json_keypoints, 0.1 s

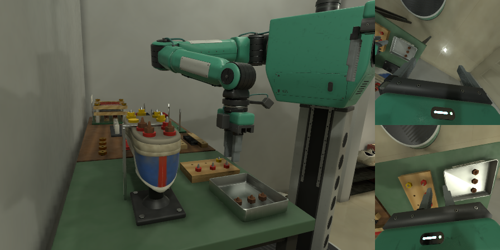R 492 -46 76, 1 1 -100, 39 92 2, 28. L 473 252 295, -1 0 -100, 0 100 0, 110. Camera 1001 299 286, -68 -70 -21, -72 69 4
{"right": {"points": [490.2, -47.2, 196.1, 482.3, -67.9, 75.7, 501.0, -23.6, 76.5]}, "left": {"points": [474.1, 252.1, 415.4, 473.3, 317.1, 295.4, 473.3, 187.1, 295.4]}}

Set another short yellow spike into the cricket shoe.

{"right": {"points": [462.1, -93.2, 196.7, 453.1, -114.9, 76.6, 472.2, -70.7, 76.8]}, "left": {"points": [474.2, 252.3, 415.3, 473.4, 317.4, 295.4, 473.4, 187.4, 295.2]}}
